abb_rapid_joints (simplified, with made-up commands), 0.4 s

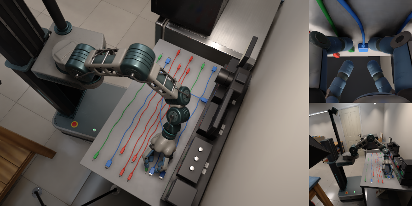R joints 30 -26 54 91 54 31 24, 569 -347 31, -16 -69 -71, 57 -65 50, 43, tips 0 -30 157, 31 0 157, 0 31 157, -32 0 158. Torso joints 564. Base. Camera 588 -470 1035, -9 37 -93, 96 27 2
MoveAbsJ [29.7,-26.3,53.6,90.6,54.2,30.6,23.6], v10, fine, tool0;
g_MoveTo 42.8;
Set_thumb [0.0,-30.4,157.0];
Set_index [30.5,0.0,157.0];
Set_middle [0.0,31.5,157.3];
Set_ring [-31.8,0.0,157.6];
Set_torso [563.7];
Set_base [0.0,0.0,0.0];

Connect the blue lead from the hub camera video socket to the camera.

MoveAbsJ [28.7,-25.9,56.3,89.0,57.8,29.2,22.8], v30, fine, tool0;
g_MoveTo 45.7;
Set_thumb [0.0,-33.4,158.0];
Set_index [33.7,0.0,158.3];
Set_middle [0.0,31.6,157.2];
Set_ring [-32.0,0.0,157.5];
